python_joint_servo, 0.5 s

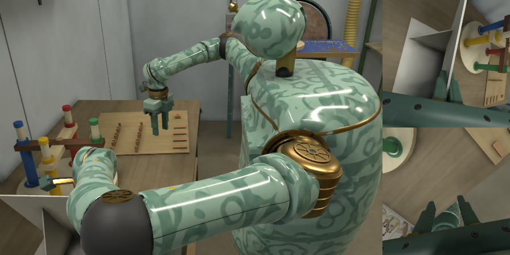R joints 120 74 -121 118 123 -97 101, 382 -371 211, 0 1 -100, -48 -88 -1, 44. L joints 106 40 -111 112 83 -47 103, 509 67 232, 42 -45 -79, 1 -87 50, 3. Torso joints 388. Base. Camera 187 724 769, 7 -89 -45, -100 -7 -2
right.servo_j([2.095, 1.293, -2.107, 2.066, 2.144, -1.701, 1.759])
right.gripper.move(0.044)
left.servo_j([1.851, 0.693, -1.933, 1.956, 1.455, -0.823, 1.795])
left.gripper.move(0.003)
torso.move(0.388)
base.move(0.000, 0.000, 0.000)

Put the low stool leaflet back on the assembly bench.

right.servo_j([2.100, 1.294, -2.105, 2.067, 2.150, -1.707, 1.761])
left.servo_j([1.962, 0.696, -1.930, 1.957, 1.624, -0.854, 1.724])
left.gripper.move(0.000)
torso.move(0.387)
